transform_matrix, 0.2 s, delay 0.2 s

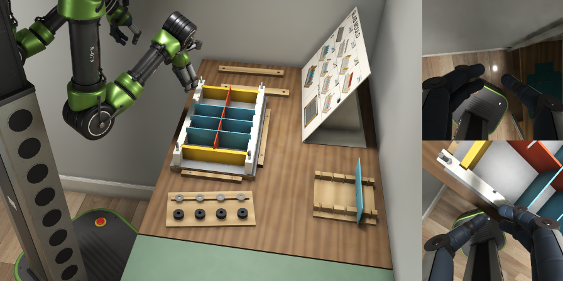R 390 -178 981, 17 -14 -98, -20 -98 10, 15, tips 0 -17 145, 12 16 147, -12 15 146. L 432 177 985, 31 9 -94, 42 -91 5, 22, tips 0 20 145, 12 -19 146, -12 -19 146. Base. Camera -453 -1151 1833, 53 55 -64, 71 -70 0
right matrix: 0.966 -0.195 0.168 0.390 -0.173 -0.975 -0.136 -0.178 0.191 0.102 -0.976 0.981; gripper: 0.015; thumb: 0.000 -0.017 0.145; index: 0.012 0.016 0.147; middle: -0.012 0.015 0.146
left matrix: 0.851 0.420 0.314 0.432 0.413 -0.906 0.093 0.177 0.324 0.050 -0.945 0.985; gripper: 0.022; thumb: 0.000 0.020 0.145; index: 0.012 -0.019 0.146; middle: -0.012 -0.019 0.146
base: 0.000 0.000 0.000

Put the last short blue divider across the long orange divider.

right matrix: 0.778 -0.628 -0.023 0.398 -0.625 -0.770 -0.127 -0.308 0.062 0.113 -0.992 0.984; index: 0.012 0.016 0.146
left matrix: 0.851 0.420 0.314 0.432 0.413 -0.906 0.094 0.177 0.324 0.050 -0.945 0.985
